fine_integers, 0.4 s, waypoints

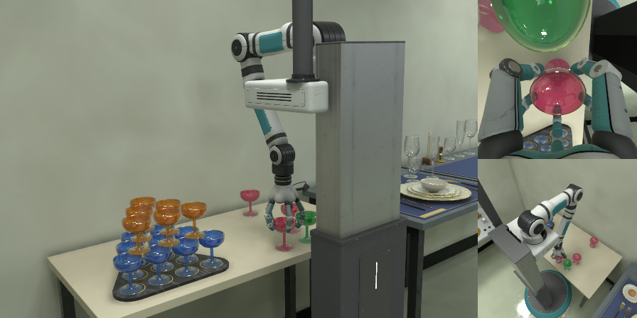R 240 1 828, 0 -1 -100, -48 88 0, 79, tips 0 -47 146, 45 -14 146, 29 39 146, -28 38 146, -44 -14 146. Base. Camera -978 1059 1398, 80 -57 -20, -59 -81 -3
24011,72,82836,7775,-30387,70,7912,0,-4737,14612,4462,-1424,14612,2853,3883,14585,-2811,3784,14611,-4387,-1397,14610,0,0,0

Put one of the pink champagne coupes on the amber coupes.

24067,371,86047,7774,-30386,66,6435,0,-3331,14258,2494,-845,13984,1754,2384,14186,-1561,2075,13985,-2445,-756,13990,64,48,-5
